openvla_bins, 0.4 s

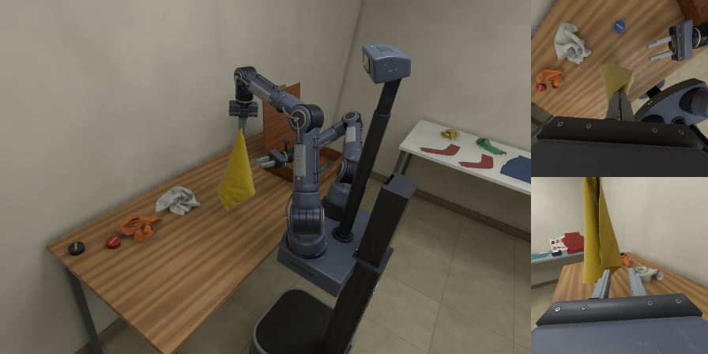R -25 -64 1514, -85 24 -47, -52 -52 68, 31. L -97 -189 1312, -10 83 55, 98 0 18, 2. Base. Camera 1006, 11 -83 -55

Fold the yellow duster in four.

128 128 128 128 128 128 72 128 128 128 128 128 128 1 128 128 128
